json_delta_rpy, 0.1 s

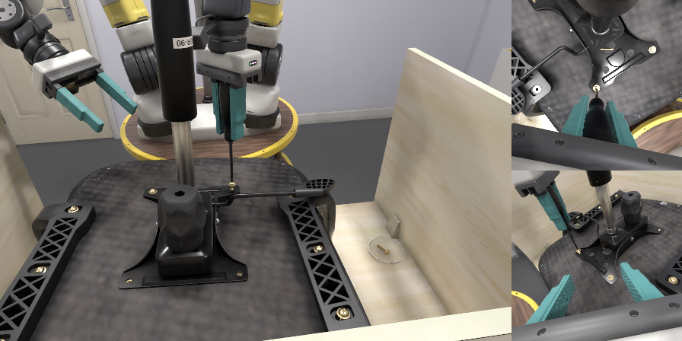R 434 -173 369, 47 68 -57, 82 -57 0, 74. L 498 42 352, 5 -4 -100, -76 -66 -1, 27. Camera 1071 21 645, -82 10 -56, 13 99 -2

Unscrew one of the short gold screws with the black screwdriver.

{"left": {"position": {"x": 0.3, "y": 0.4, "z": 0.0}, "rotation": {"roll": -0.7, "pitch": 0.1, "yaw": 11.5}, "grip": 0.00}}
